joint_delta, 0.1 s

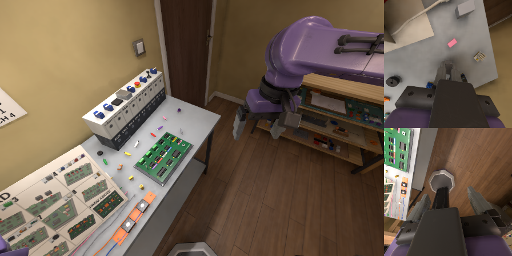R joints 163 44 45 117 -10 -104 83, 382 -186 1241, 0 0 -100, 0 -100 0, 94. L joints 105 42 -54 69 61 -59 125, 227 745 886, -16 3 -99, -31 95 8, 14. Torso joints 829. Base. Camera 129 -3 1544, 68 -3 -74, -5 -100 0

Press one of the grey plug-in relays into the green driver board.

R501502499501500500500500 L538484468524497486499486 B500500500
